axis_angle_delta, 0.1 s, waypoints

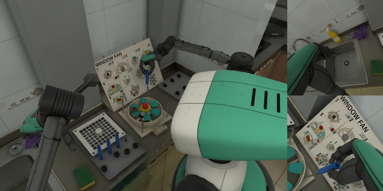R 504 -484 996, 0 0 -100, 99 13 0, 11, tips 16 33 124, 24 58 125, 6 59 125, -10 43 58, -21 41 53. L 424 172 1247, 0 0 -100, -100 0 0, 96, tips 15 12 123, 21 -106 124, 4 -106 125, -13 -107 122, -28 -104 102. Base. Camera 59 356 1719, 35 -64 -69, -87 -49 1

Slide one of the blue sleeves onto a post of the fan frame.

right position: -0.3 -0.2 -0.8; rotation: 0.89 0.37 0.27 0.9; gripper: 0.0; thumb: 0.0 0.6 -0.2; index: 0.0 -0.1 -0.1; middle: 0.0 -0.5 -0.2; ring: 0.0 0.0 0.0; little: 0.1 0.0 0.1
left position: 0.0 0.0 0.0; rotation: 0.74 0.57 -0.35 0.1
base: 0.0 0.0 0.0
